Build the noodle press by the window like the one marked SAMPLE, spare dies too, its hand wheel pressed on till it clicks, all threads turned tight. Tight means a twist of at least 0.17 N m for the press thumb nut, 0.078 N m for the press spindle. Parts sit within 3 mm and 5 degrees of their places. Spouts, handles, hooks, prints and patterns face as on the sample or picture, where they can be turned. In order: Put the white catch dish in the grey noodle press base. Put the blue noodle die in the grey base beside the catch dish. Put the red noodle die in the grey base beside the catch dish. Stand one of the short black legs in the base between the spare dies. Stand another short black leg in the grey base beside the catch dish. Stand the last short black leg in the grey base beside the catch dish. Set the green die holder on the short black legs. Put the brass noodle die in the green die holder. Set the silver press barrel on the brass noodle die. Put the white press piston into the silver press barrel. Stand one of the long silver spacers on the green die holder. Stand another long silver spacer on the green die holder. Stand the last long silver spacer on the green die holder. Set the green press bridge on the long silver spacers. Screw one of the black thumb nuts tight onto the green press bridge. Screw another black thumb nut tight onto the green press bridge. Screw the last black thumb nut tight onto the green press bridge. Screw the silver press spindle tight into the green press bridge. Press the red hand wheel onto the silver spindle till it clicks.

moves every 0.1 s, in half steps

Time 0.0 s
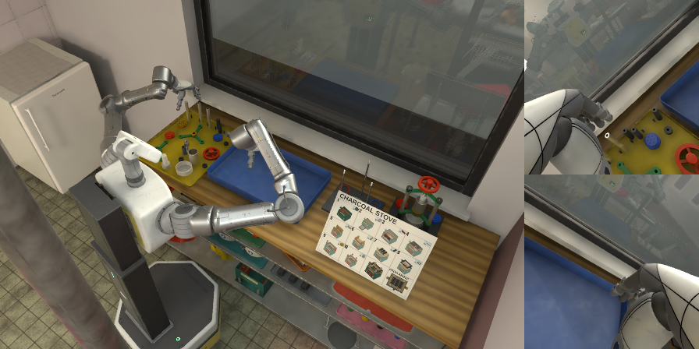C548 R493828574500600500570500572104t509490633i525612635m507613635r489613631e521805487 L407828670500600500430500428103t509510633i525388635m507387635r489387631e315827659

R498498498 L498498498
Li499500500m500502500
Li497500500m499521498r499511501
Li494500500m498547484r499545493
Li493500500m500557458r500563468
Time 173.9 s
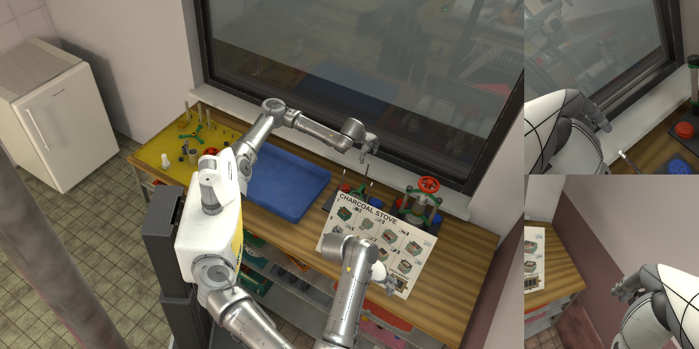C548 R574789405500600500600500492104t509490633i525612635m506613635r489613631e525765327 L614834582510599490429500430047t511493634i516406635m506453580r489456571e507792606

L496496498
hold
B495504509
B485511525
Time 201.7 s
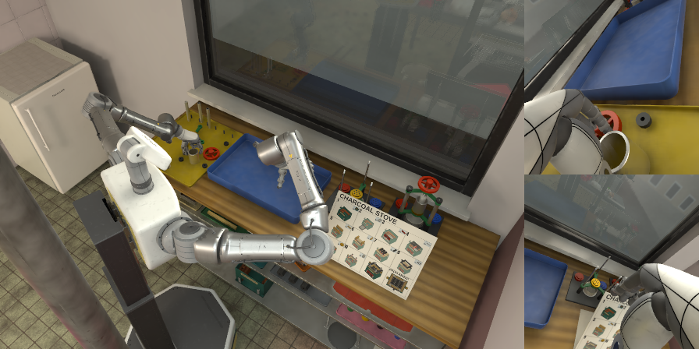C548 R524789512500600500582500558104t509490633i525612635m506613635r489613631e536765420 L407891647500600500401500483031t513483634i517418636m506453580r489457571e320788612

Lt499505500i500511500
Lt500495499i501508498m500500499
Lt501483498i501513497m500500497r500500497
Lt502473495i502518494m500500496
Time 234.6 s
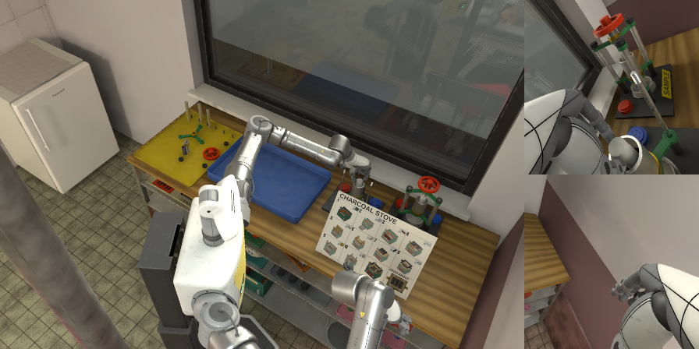C548 R578789377500600500600500492104t509490633i525612635m506613635r489613631e529765299 L606861572503600497400503493010t516468634i518431636m507451568r489454560e492796582

Lt499506500i500494500m500501504r500501503
Li499494499m500501506r500502506
Li499496500m500500506r500503507
L498494498498500500500m500500507r500501506
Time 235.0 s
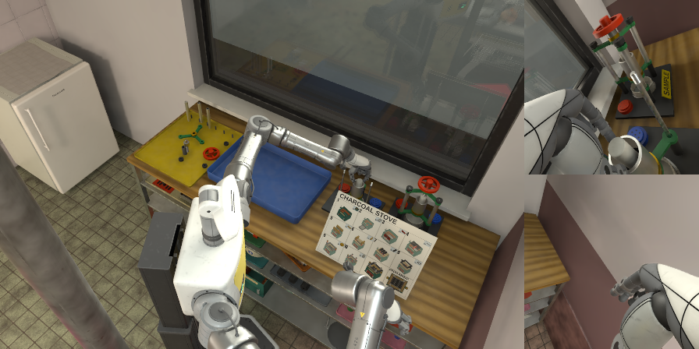C548 R578789377500600500600500492104t509490633i525612635m506613635r489613631e529765299 L606861572503600497400503493019t515474634i517425635m507452573r489456566e491796582

L498478498494500499500m500500506r500500505
L498458500490500501500t500500501m500500502r500500503
L498440502480500500500m500500502
L500426504472500501500
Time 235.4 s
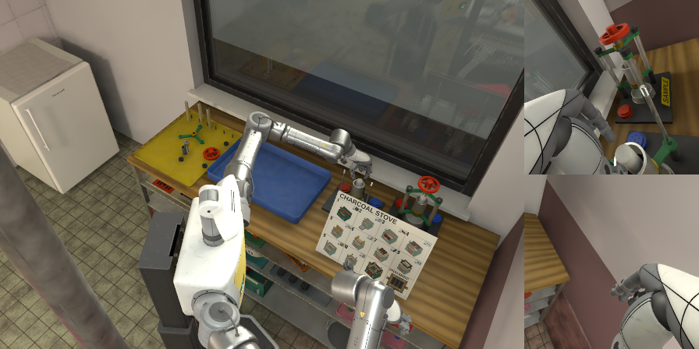C548 R578789377500600500600500492104t509490633i525612635m506613635r489613631e529765299 L606854572503599489400502493019t514474634i517424636m507453578r489457571e491791583

L504418504470500501500
L506420505470500501500m500500501
L502438502476500499500
L500454500486500500500
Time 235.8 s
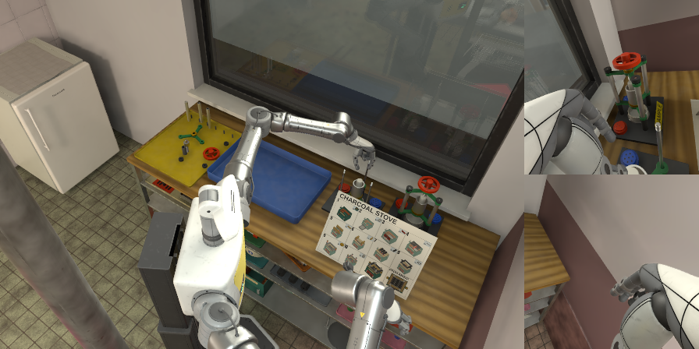C548 R578789377500600500600500492104t509490633i525612635m506613635r489613631e529765299 L607839572503595468400501492019t515474634i517424636m507453580r489457571e492785583

L498474500494500501500
hold
hold
hold
hold
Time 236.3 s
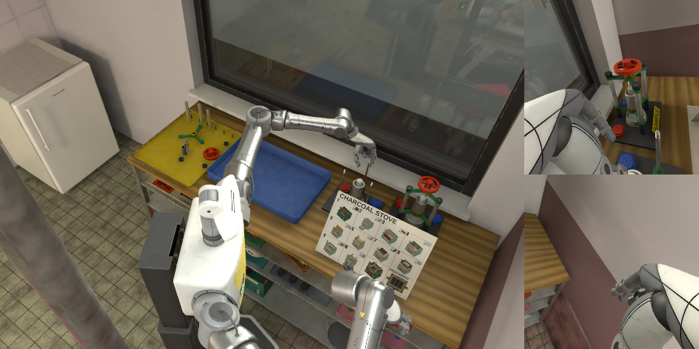C548 R578789377500600500600500492104t509490633i525612635m506613635r489613631e529765299 L607836572502594466400500492019t515474634i517424636m507453580r489457571e492784583

B499501501
B494506506
B485516517
B474526528
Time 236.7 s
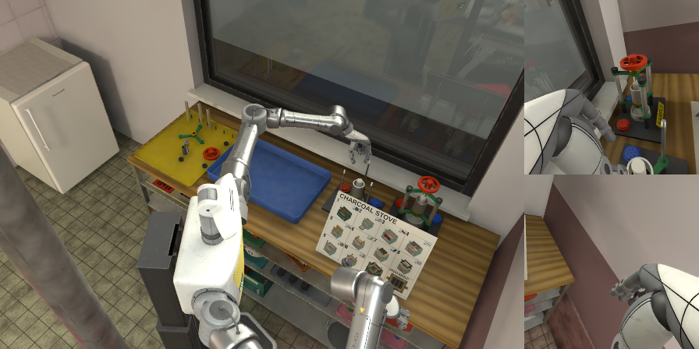C548 R577790383499600501600501496104t509490633i525612635m506613635r489613631e529765304 L600835580503594467401499489019t515474634i517424636m507453580r489457571e486784587

L489500511498500498500 B466535538
B460540544
B458542545
B460539543
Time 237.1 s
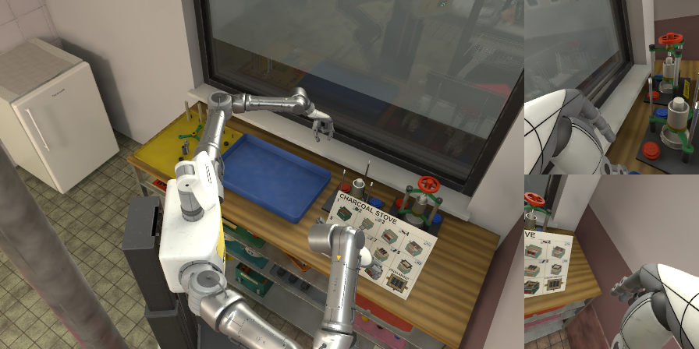C548 R564788420500600499600500508104t509490633i525612635m506613635r489613631e529765331 L562836618508594466403500477019t515474634i517424636m507453580r489457571e452784607

B466534537
B475525528
B486515517
B494507509
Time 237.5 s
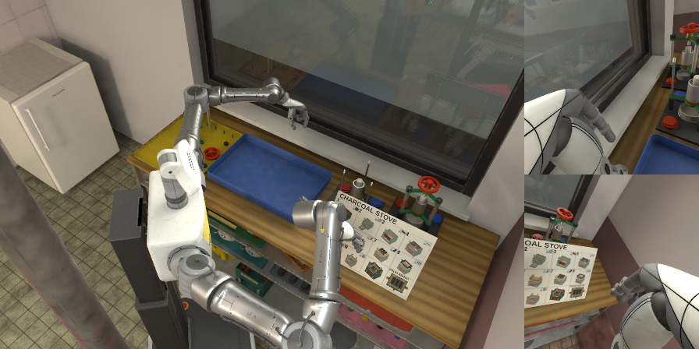C548 R556788438500600499599500515104t509490633i525612635m506613635r489613631e526766350 L540836635511594467405500470019t515474634i517424636m507453580r489457571e427784618

B493511511
B486523521
B478537533
B472546541
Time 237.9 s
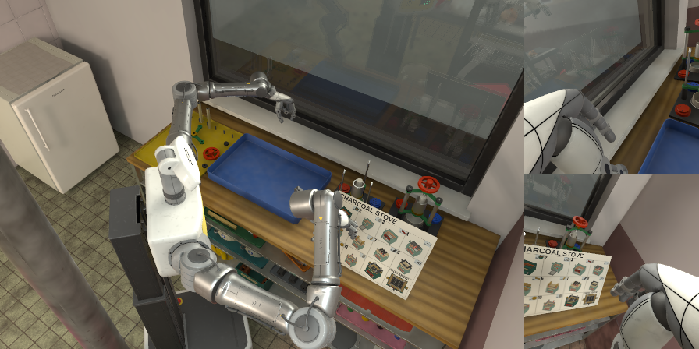C548 R551790456499600501597501523104t509490633i525612635m506613635r489613631e526765365 L521835651512594469407500463019t515474634i517424636m507453580r489457571e411784626

B469551546
B469550546
B472545542
B478536534
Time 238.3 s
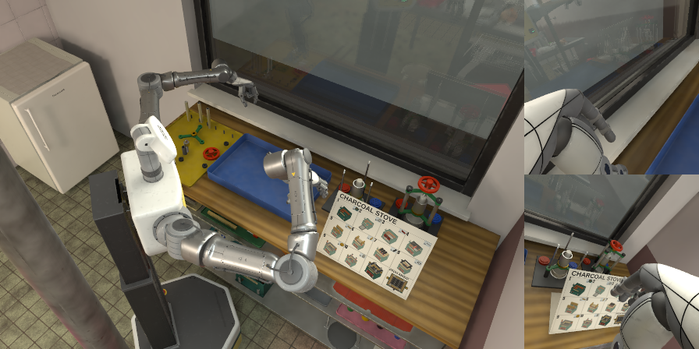C548 R533789493500600499594500535104t509490633i525612635m506613635r489613631e521765397 L477836683517594469413500451019t515474634i517424636m507453580r489457571e373784642

B485524523
B493512511
B497509509
B495517515
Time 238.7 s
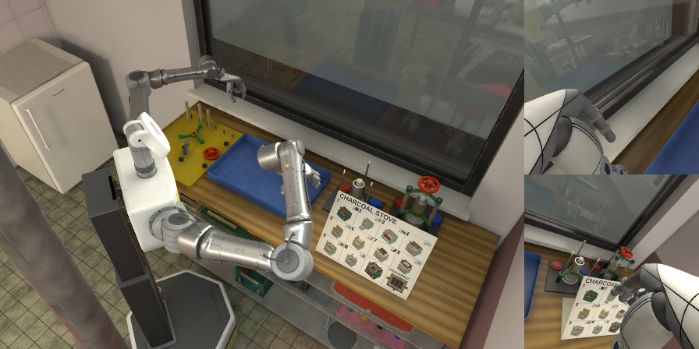C548 R529789501499600500592500539104t509490633i525612635m506613635r489613631e519766408 L466835689518594471415500448019t515474634i517424636m507453580r489457571e359784646

B490531526
B486544535
B483552542
B482554545
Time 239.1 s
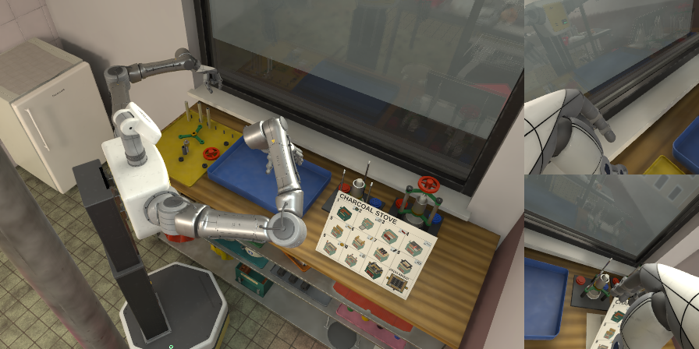C548 R515789527500600500588500547104t509490633i525612635m506613635r489613631e515765436 L436836708520594472420500440019t515474634i517424636m507453580r489457571e332784656

B482552544
B485546539
B488537531
B492524521
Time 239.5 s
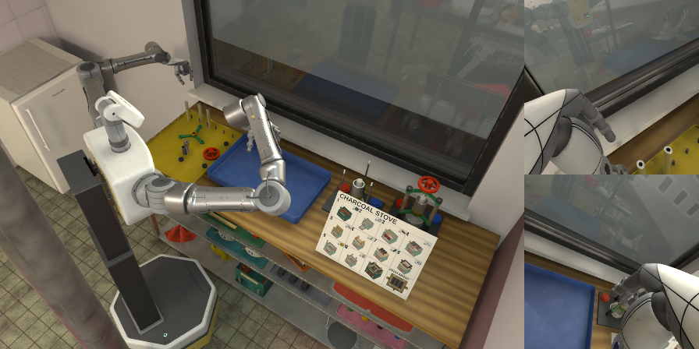C548 R495789559500600499582500557104t509490633i525612635m506613635r489613631e506765465 L393836729524594475428500431019t515474634i517424636m507453580r489457571e300784664

hold
hold
hold
hold
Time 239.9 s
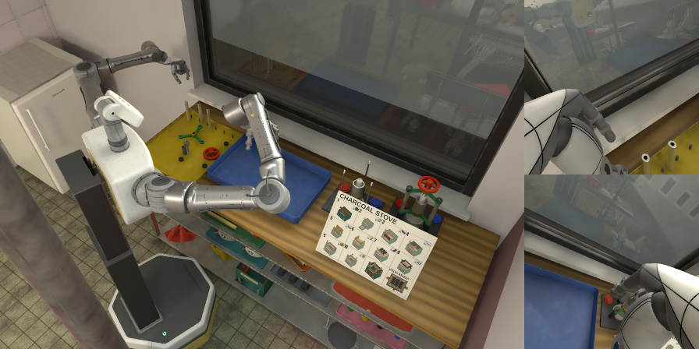C548 R495789560500600500582500558104t509490633i525612635m506613635r489613631e505766469 L392835729524594475428500430019t515474634i517424636m507453580r489457571e296784664

hold
hold
hold
hold
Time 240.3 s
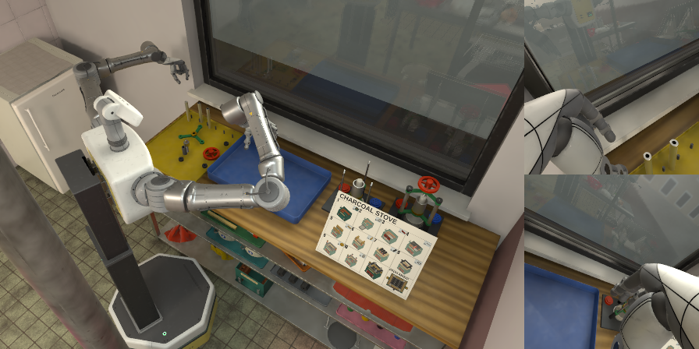C548 R493789561500600500581500558104t509490633i525612635m506613635r489613631e505765470 L391836730524594475428500430019t515474634i517424636m507453580r489457571e296784664

hold
hold
hold
L496518498
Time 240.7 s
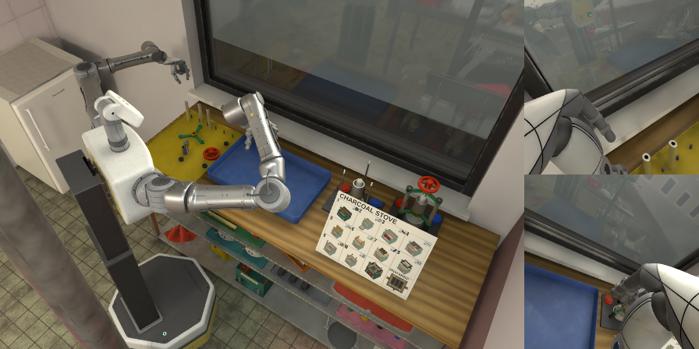C548 R494789561500600500581500558104t509490633i525612635m506613635r489613631e505765469 L391836730524594475428500430019t515474634i517424636m507453580r489457571e296784664

L496540496
L496566496
L496584496
L496594496
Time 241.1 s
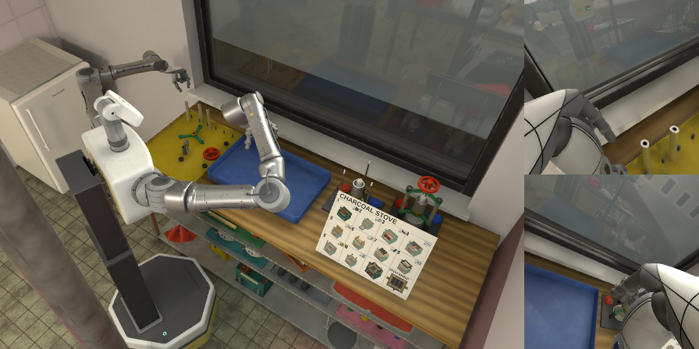C548 R494789561500600500581500558104t509490633i525612635m506613635r489613631e505765469 L391851730524594475428500430019t515474634i517424636m507453580r489457571e296792664

L497590494
L497570494
L496546496
L498520496
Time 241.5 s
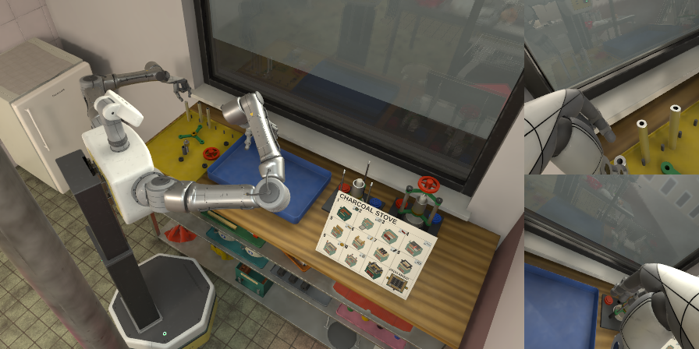C548 R494789561500600500581500558104t509490633i525612635m506613635r489613631e505765469 L390865729524594475428500430019t515474634i517424636m507453580r489457571e297801664

L498504496
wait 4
L500496498
hold
L500496498
hold
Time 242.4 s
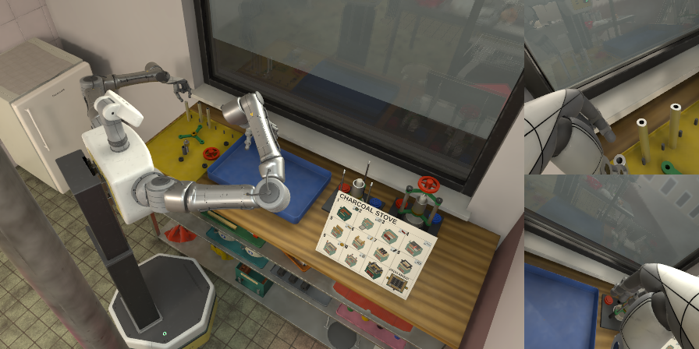C548 R494789561500600500581500558104t509490633i525612635m506613635r489613631e505765469 L390865729524594475428500430019t515474634i517424636m507453580r489457571e297802664

hold
hold
L498508496
L496522496502500500500
L496530498
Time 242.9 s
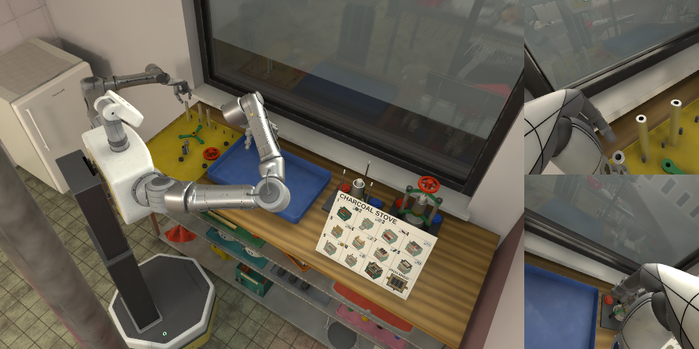C548 R494789561500600500581500558104t509490633i525612635m506613635r489613631e505765469 L390869729524594476428500431019t515474634i517424636m507453580r489457571e297803664

L498528498
L500526498
L500522496t500497500i499502500
L498516496t501494500i499505500
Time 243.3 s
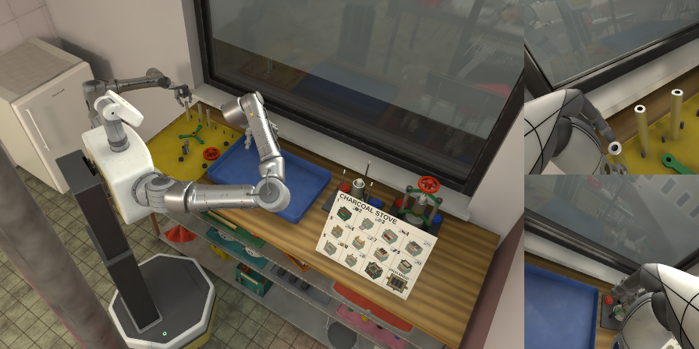C548 R494789561500600500581500558104t509490633i525612635m506613635r489613631e505765469 L390874729524594476428500431017t515472635i516425636m507453580r489457571e298807663

L498508498i500505500
Lt501495500i500506500
Lt501495500i501506500
Lt501495500i501506500
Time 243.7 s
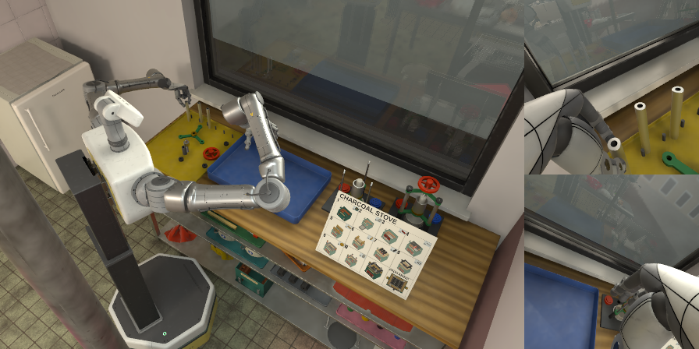C548 R494789561500600500581500558104t509490633i525612635m506613635r489613631e505765469 L390875729524594476428500430006t516465635i517432636m507453580r489457571e299808663

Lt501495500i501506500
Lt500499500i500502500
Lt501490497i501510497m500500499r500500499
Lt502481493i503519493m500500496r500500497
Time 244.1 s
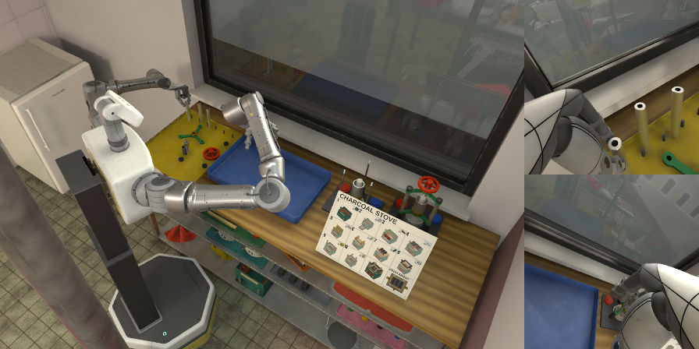C548 R494789561500600500581500558104t509490633i525612635m506613635r489613631e505765469 L390875729524594476428500430003t516463634i517435636m507453579r489457570e299808663

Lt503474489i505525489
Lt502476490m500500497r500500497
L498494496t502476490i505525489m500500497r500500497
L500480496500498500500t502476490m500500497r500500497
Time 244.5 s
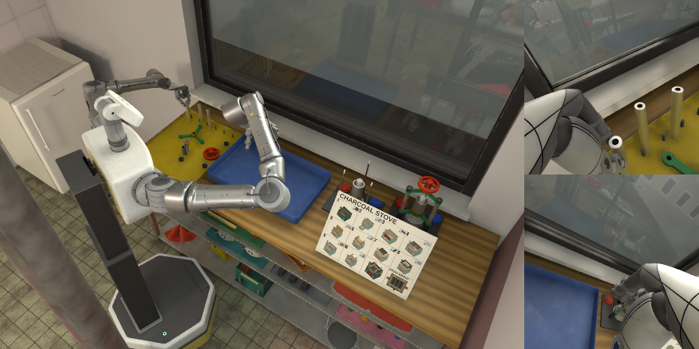C548 R494789561500600500581500558104t509490633i525612635m506613635r489613631e505765469 L390875729524594476428500430001t517462634i517436635m507452575r489457566e298808663

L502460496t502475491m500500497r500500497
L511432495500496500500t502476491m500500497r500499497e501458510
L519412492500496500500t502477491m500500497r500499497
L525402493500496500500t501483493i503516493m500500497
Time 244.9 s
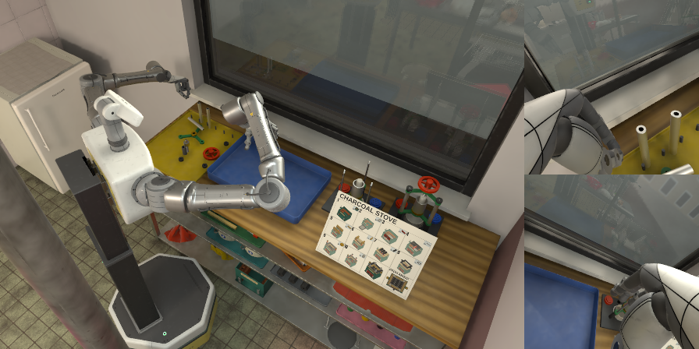C548 R494789561500600500581500558104t509490633i525612635m506613635r489613631e505765469 L392863729524594476430500429000t518455632i518444633m507452571r489456563e297800664

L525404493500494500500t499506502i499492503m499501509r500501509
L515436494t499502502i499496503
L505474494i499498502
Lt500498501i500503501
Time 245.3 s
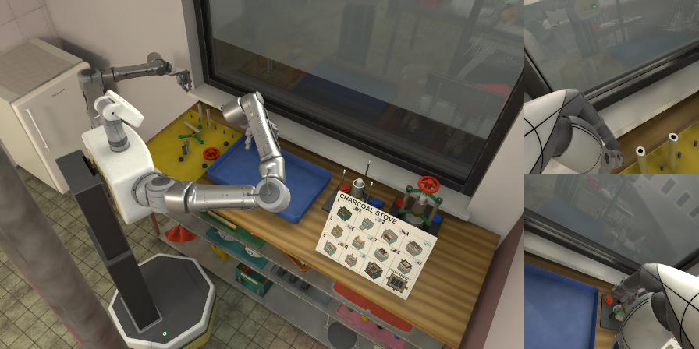C548 R494789561500600500581500558104t509490633i525612635m506613635r489613631e505765470 L396850728525594477432500427000t517457634i518440636m506453580r489457571e297793665

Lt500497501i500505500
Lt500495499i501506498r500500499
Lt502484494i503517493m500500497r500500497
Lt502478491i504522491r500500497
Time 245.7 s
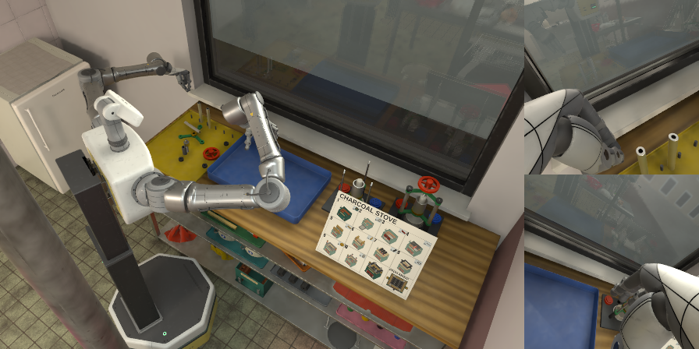C548 R494789561500600500581500558104t509490633i525612635m506613635r489613631e505765469 L396850728525594477432500427000t518455634i518444635m506453579r489457570e297793665

Lt501486495i502515495r500500497
L500504484t502490496i502511496r500500499
L502516468496500498500t500500498i500501498m500500501r500500501
L501534450493502493500t499508499i500492500m500500503r500500503
